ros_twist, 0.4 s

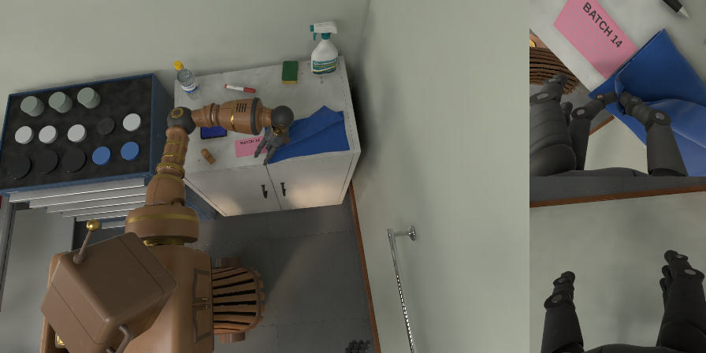R 608 -237 25, 47 0 -88, 0 100 0, 126, tips 0 -75 145, 23 74 147, 0 74 147, -23 74 147. L 395 552 48, -21 3 -98, 71 69 -13, 0, tips 0 11 145, 23 -78 145, 0 -7 147, -23 -78 145. Camera 467 14 1275, -9 32 -94, 99 -8 -12

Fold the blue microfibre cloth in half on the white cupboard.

right_twist: {linear: {x: 0.000, y: 0.000, z: 0.000}, angular: {x: 0.00, y: 0.00, z: 0.00}}
right_gripper: {position: 0.126}
right_thumb: {thumb_x: 0.000, thumb_y: 0.000, thumb_z: 0.000}
right_index: {index_x: 0.000, index_y: 0.000, index_z: 0.000}
right_middle: {middle_x: 0.000, middle_y: 0.000, middle_z: 0.000}
right_ring: {ring_x: 0.000, ring_y: 0.000, ring_z: 0.000}
left_twist: {linear: {x: 0.043, y: 0.037, z: 0.073}, angular: {x: -0.02, y: -0.12, z: -0.02}}
left_gripper: {position: 0.000}
left_thumb: {thumb_x: 0.000, thumb_y: 0.000, thumb_z: 0.000}
left_index: {index_x: 0.000, index_y: 0.000, index_z: 0.000}
left_middle: {middle_x: 0.000, middle_y: 0.000, middle_z: 0.000}
left_ring: {ring_x: 0.000, ring_y: 0.000, ring_z: 0.000}
